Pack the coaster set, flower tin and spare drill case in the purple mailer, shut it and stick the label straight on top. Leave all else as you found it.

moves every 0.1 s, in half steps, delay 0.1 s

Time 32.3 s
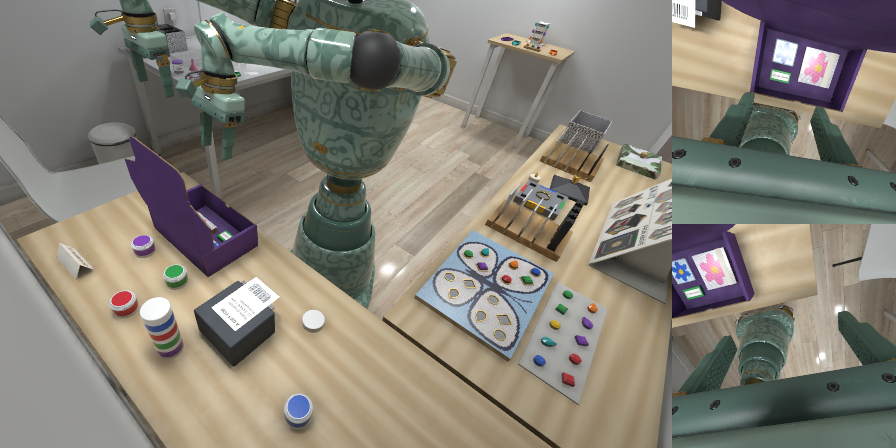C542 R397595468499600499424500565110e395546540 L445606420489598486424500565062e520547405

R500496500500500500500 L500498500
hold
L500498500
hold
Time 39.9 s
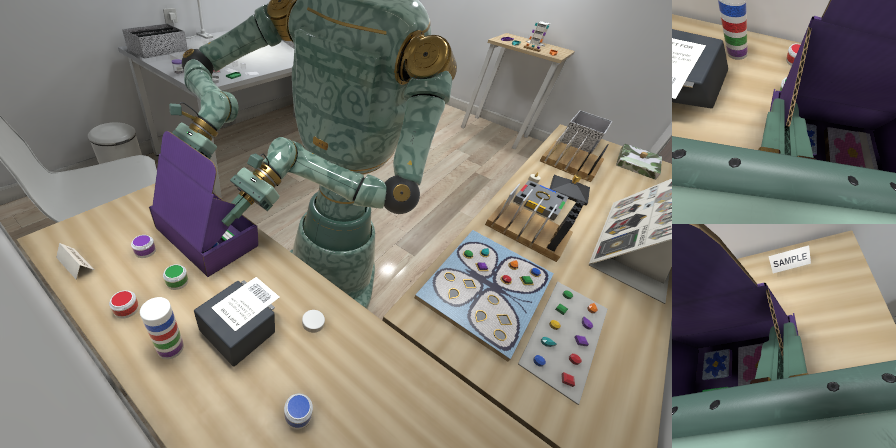C542 R407638436447559439424499565002e403603534 L448643403441546433425499566002e550624418

R518520508475516511500 L502524517485484522500
R517524510473512514500 L504526516483488522500
R516526512475504520500e523532513 L505530515476496521500
R514528512477498524500e514522515 L507530511473502519500
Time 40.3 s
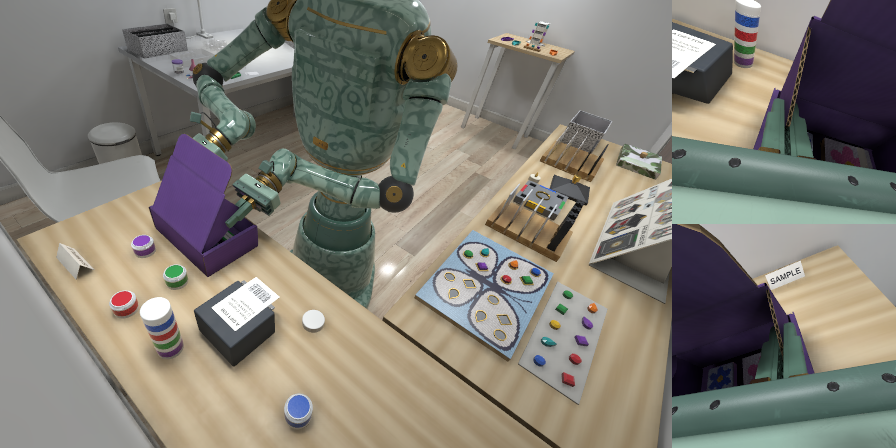C542 R410642438436541435432507573002e409613535 L449647406443526422419492558003e550630426

R508522509488488525500 L509524505474512508500
R504516509499482522512 L509518501477518496500
R502510504504488514500 L506512501486512492500
L502508501496504495500
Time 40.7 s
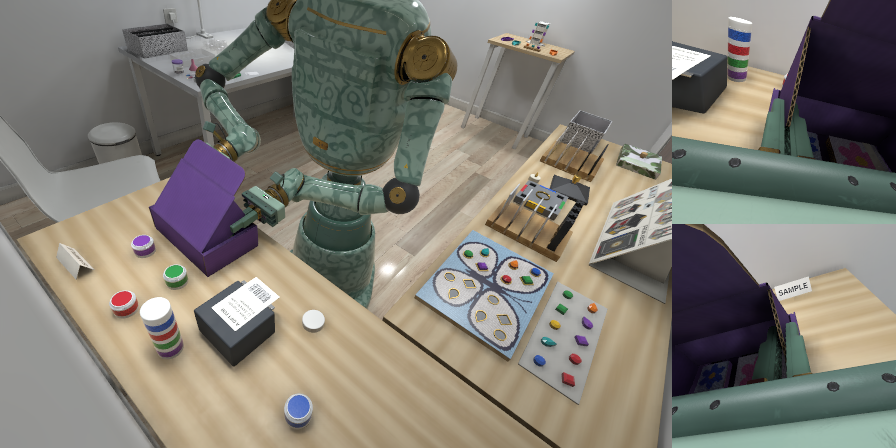C542 R412646440436525427425501566015e409614539 L451650407435508425424499565003e553630425

hold
R503498506502500501500
R527488534
R548478560502498501500e502506540
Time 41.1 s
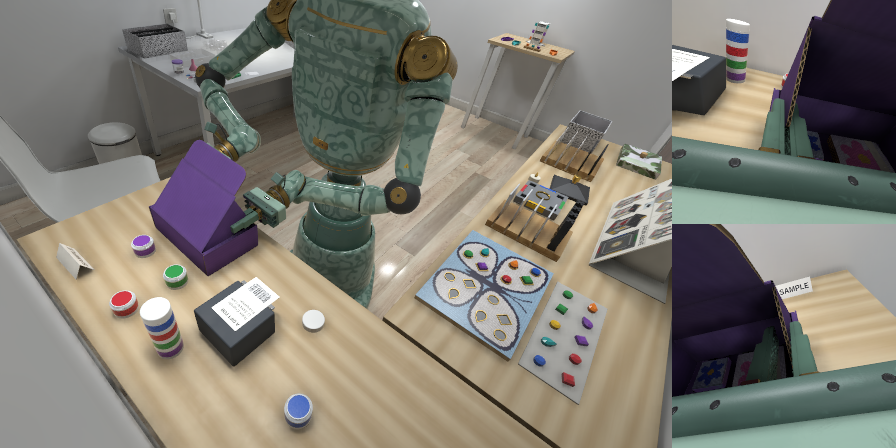C542 R413646441436524427425500566015e409614540 L451651407434508425425499566002e554630425

R543468562505486499500e481478549
R521458544512474495500
R491448532515468495500
R473440526515466495514
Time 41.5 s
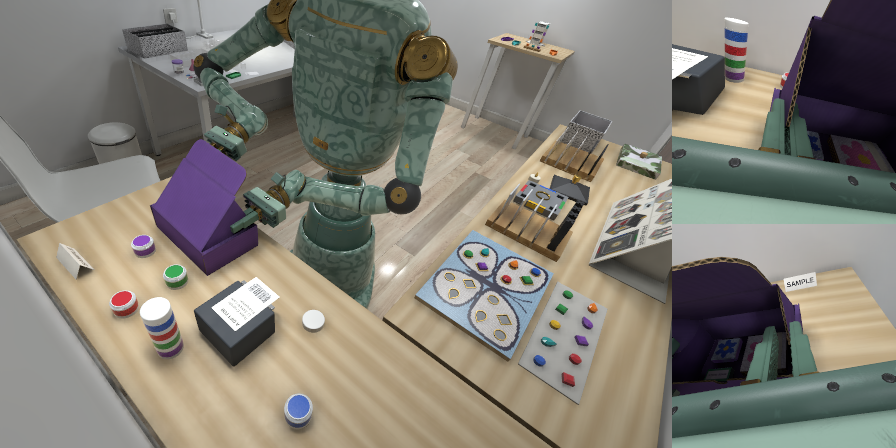C542 R420639452446530421417498556014e406610549 L451651407434508425425499566002e554630425

R465436517516466496500 L502504497499498497500
R460436505516466496521
R461438491515466495500
R470442480515466495515e485414526
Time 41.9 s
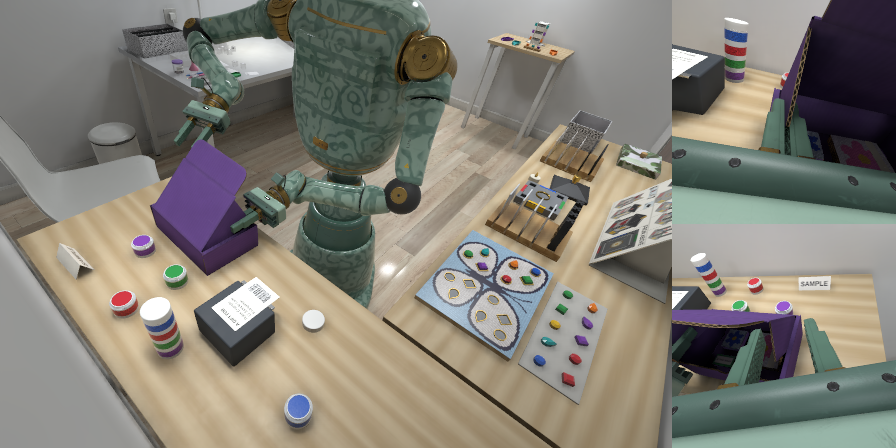C542 R412626455468541415406496534043e397588562 L451651407434508425425499566002e554630425

R483452465515466495500
R494460450515466495515
R514474439516464493500
R531486435516464493515
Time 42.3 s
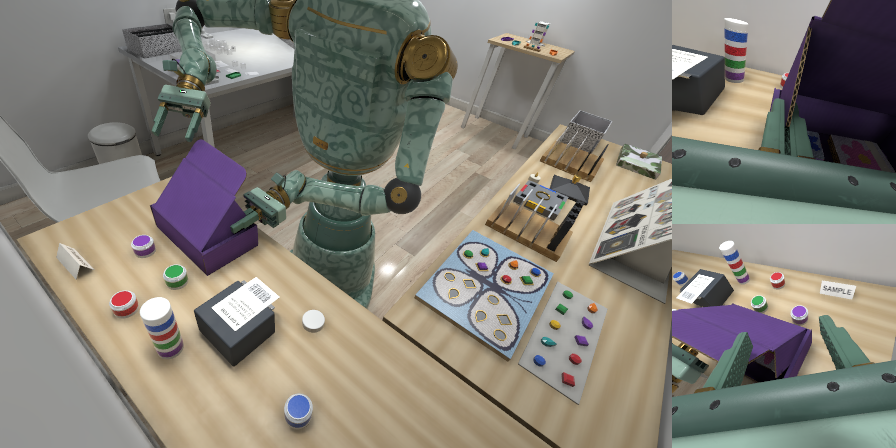C542 R409616447490551414401497510073e394574563 L451651407434508425425499566002e554630425

R544498433516466496500
R549510436516466496514
R553518440516466496500e505436399
R550524450515466495500e512446408
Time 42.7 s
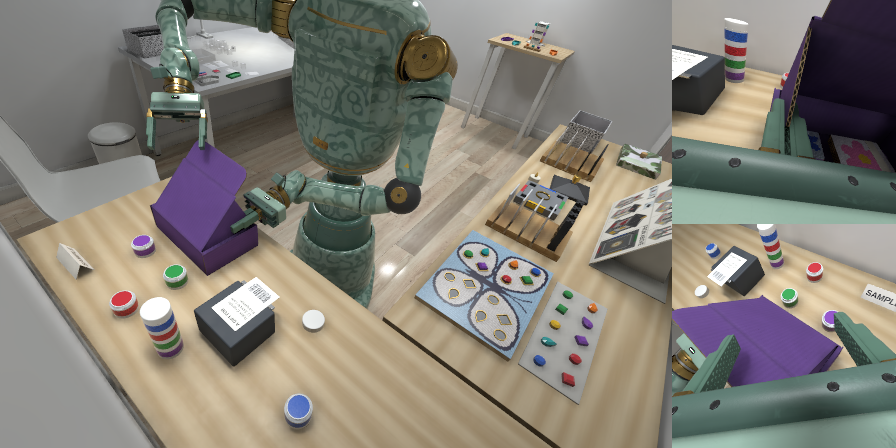C542 R418617433514560421401502484102e392563545 L451651407434508425425499566002e554630425

R544534477515468495500e509488441
R536544502515468495500
R530546513515466495500
R526546508515464495500
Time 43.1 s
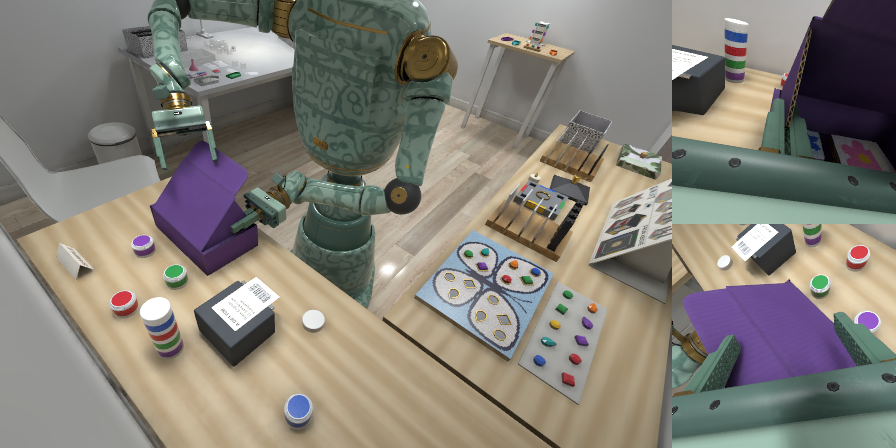C542 R426624428533567433408508463102e393560531 L451651407434507425425499566003e554630425

R521548500516464496500
R516550496515464497500
R514552492515464497500
R511552488515464497500
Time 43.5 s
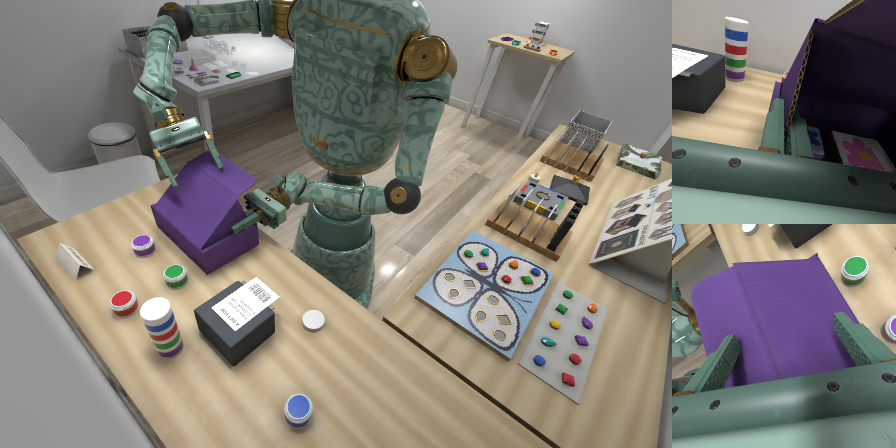C542 R429632427551571451420518442102e395572525 L451652407434508425425500566003e554630425

R505552484514466499500 L499496497
R501546482511468502481e541540429
R495542485502480508500e530538460
R486542488492494518464e511534493
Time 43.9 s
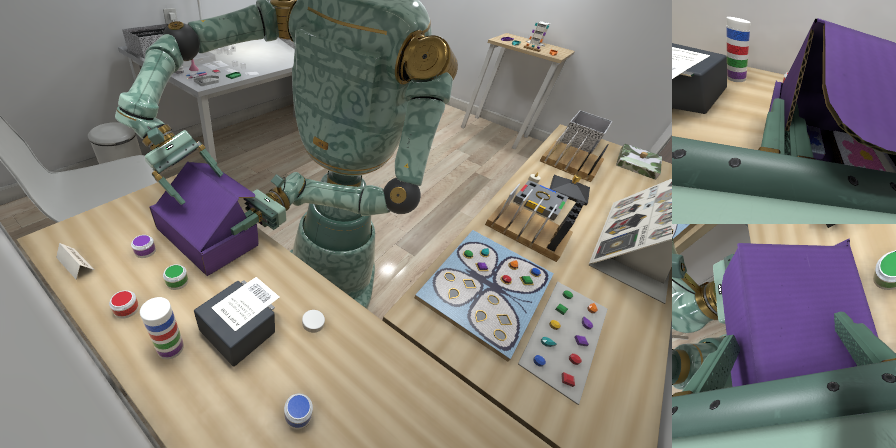C542 R432638424565571473438528427094e402580510 L451652406435508424424500565003e553630425

R498500503500504500507e494492506 L498498503500502500500
R497502501502500497500e501496498
L501498503503504499500
R501508498
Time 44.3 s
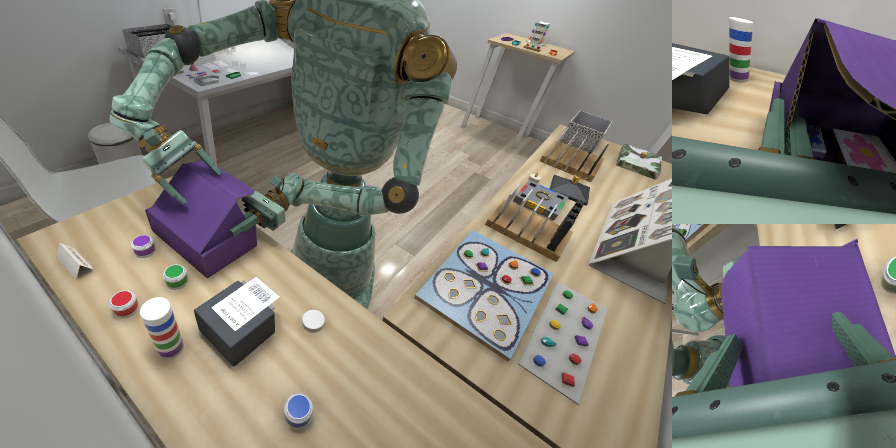C542 R431637424568569475441531426099e404581508 L451652405436508424423501564003e553630426

hold
R496498502499502506500 L500498504
R494484503499502509500e490494513 L498498503503502499500
R493470505498502511504e487488518 L499496502506502497500
